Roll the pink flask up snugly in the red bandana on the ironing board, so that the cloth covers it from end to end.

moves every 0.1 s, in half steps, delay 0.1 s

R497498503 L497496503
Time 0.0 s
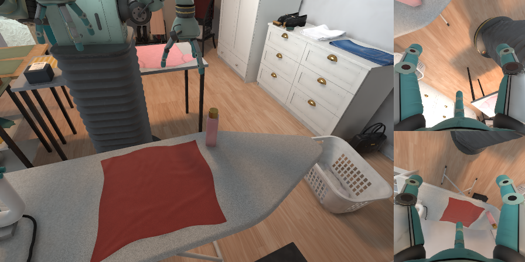C541 R406547413500600500598500518142t500418647i571541647m429541647e337500405 L490572433500600500402500482142t500582647i571459647m429459647e510489497

B502502500
B508508499
L498498501 B517516497
B526525496
B533532495
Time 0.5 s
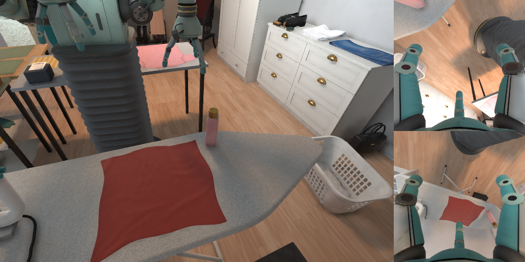C541 R410547409501600500599500517142t500418647i571541647m429541647e343500401 L494572429500600500401500483142t500582647i571459647m429459647e516489491

B540539494
B546543493
B550547492
B551549492
B552550492
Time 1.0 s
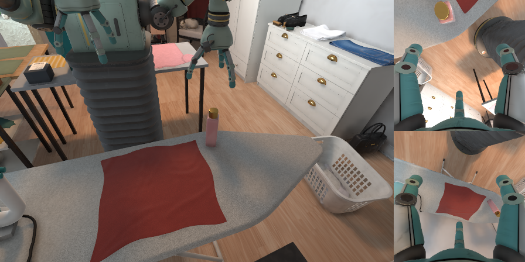C541 R435547388500600500599500515142t500418647i571541647m429541647e366500383 L519573406500600500401500485142t500582647i571459647m429459647e541489469

B551549492
B549546492
B544542493
B539537494
R491496505 B532531495
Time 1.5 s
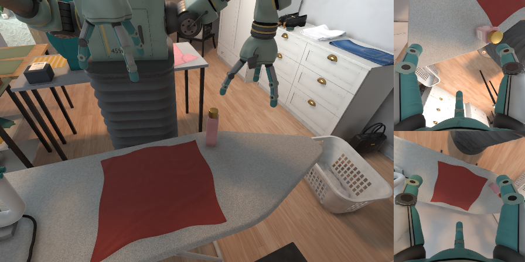C541 R456547369500600500599500512142t500418647i571541647m429541647e384500368 L541573385500600500401500488142t500582647i571459647m429459647e562489450

L494494507 B525524496
B516516497
B508508499
hold
hold
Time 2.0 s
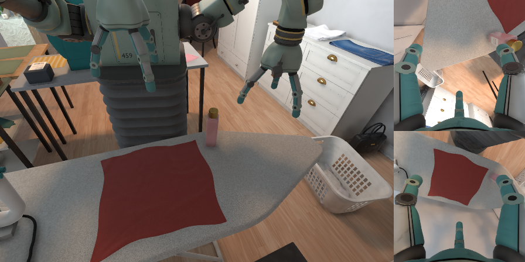C541 R465547361500600500599500511142t500418647i571541647m429541647e395500358 L550573376500600500401500489142t500582647i571459647m429459647e574489439

hold
hold
hold
hold
hold
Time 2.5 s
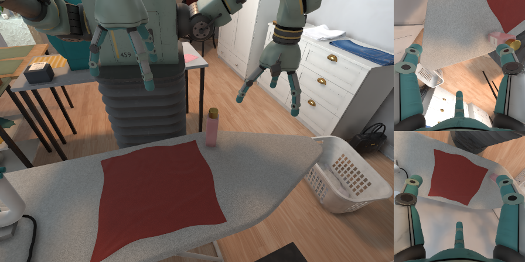C541 R465547361500600500599500511142t500418647i571541647m429541647e396500359 L550573376500600500401500489142t500582647i571459647m429459647e574489438

hold
hold
L497496503
L501498504500498500500
L508498505501496502500
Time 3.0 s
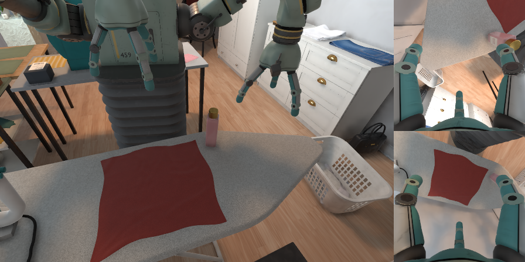C541 R465547361500600500599500511142t500418647i571541647m429541647e395500359 L550572376500600500401500489142t500582647i571459647m429459647e574489438

L517496511501492504500
R499498503 L524492519500488506500
L532492524501484508500e514514533
L537492531502480512500e517516539
L543494535504476516500e519522544
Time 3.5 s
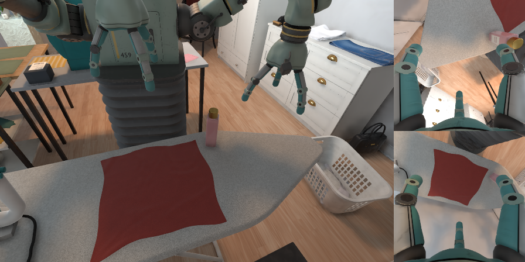C541 R465547361500600500599500511142t500418647i571541647m429541647e396500359 L555572379495600501402495481142t500582647i571459647m429459647e576492444

L545498541503474520500e521530552
L546502545504472522500e525538557
L543506548503472526500
L540510549506472532500
L533516549505472537500
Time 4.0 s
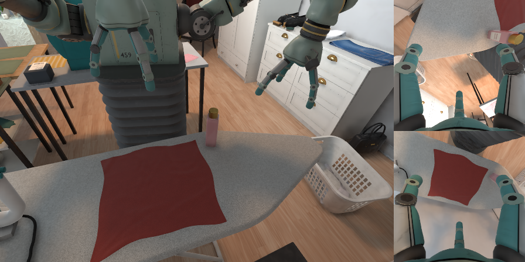C541 R465547361500600500599500511142t500418647i571541647m429541647e396500358 L564573388479598500409481463142t500582647i571459647m429459647e581499456

L526522548505474541500e530572551
L516526543504476545500e529582545
L508530538504480550500e530592536
L498534529504484552500e529596526
L491534521502488552500e528600513
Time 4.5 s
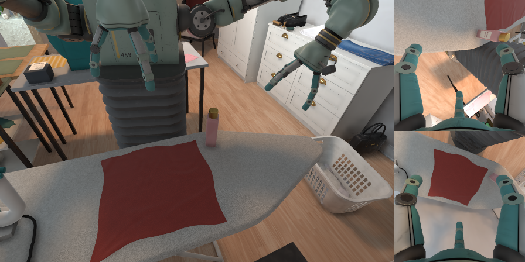C541 R465547361500600500599500511142t500418647i571541647m429541647e395500358 L567577395453588498425458449142t500582647i571459647m429459647e586511465

L481534511503492554500e526600501
L473530502501496555500e524602489
L467526493501500553500e521596475
L464520484500504551500e517590466
L463514475501506549500e516582451
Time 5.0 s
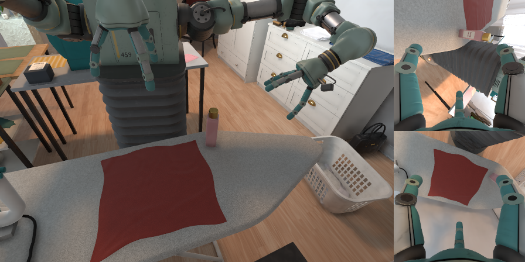C541 R465547361500600500599500511142t500418647i571541647m429541647e395500358 L562584396422562496449433446142t500582647i571459647m429459647e591533465

L463508469500508545500e513572444
L461502465499510543500
L463496465499512539500
L465490464500512534500e503548433
Re506498500 L469486462499512530500e500534432
